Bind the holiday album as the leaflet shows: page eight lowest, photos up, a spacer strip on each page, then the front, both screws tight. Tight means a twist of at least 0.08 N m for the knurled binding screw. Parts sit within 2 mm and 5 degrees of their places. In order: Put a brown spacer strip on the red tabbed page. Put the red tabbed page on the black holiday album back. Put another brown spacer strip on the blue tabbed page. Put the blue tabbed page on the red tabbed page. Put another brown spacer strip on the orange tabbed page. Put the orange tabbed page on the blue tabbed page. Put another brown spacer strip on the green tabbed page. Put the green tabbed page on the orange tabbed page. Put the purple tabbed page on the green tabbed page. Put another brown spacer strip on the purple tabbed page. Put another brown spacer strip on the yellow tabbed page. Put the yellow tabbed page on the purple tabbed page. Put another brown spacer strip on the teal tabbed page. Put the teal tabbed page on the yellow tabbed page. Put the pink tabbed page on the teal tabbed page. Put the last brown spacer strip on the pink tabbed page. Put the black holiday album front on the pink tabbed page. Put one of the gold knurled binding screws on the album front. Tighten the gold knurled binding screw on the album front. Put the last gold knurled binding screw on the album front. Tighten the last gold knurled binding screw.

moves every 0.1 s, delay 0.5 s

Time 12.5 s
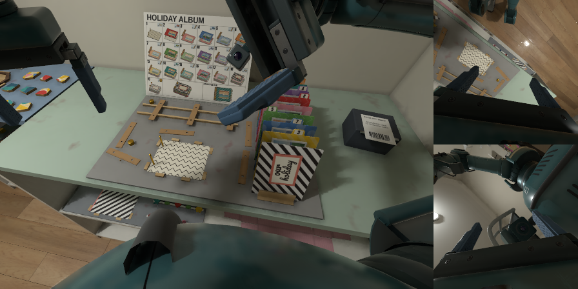C549 R499510283435485426547570445110e607525310 L444551308500600501403500475110e388509260 E486549

R511508600457525491500e506512495
R522516596455524493500
R531525589454522495500
R537532579454521497500
R543535569454520499500e504510496
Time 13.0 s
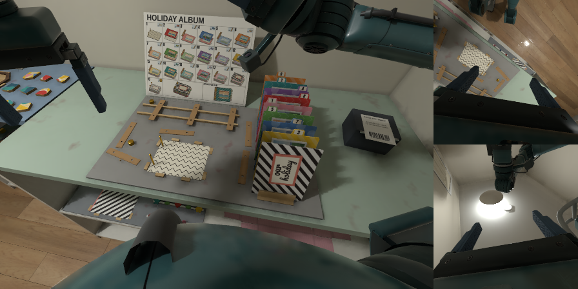C549 R494502323410457488508512401110e613535306 L444550308500600501403500475110e388509261 E486549

R548537560454519502500e505508496
R551536548455519504500e503506497 Le500501501
R551536537455518506500e502507497
R550536526457518507500e502504498
R548534516459517508500e501503498
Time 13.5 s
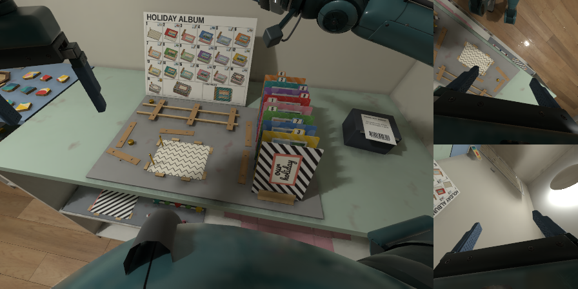C549 R509515370415486551468436430110e616539303 L444550308500600501403500475110e388509260 E486549

R546531507460516509500e502504497
R542529498461515509500e501502499
R538526491462514509500e501504498
R534522486465513508500e500504500
R531519481466511508500e501504498
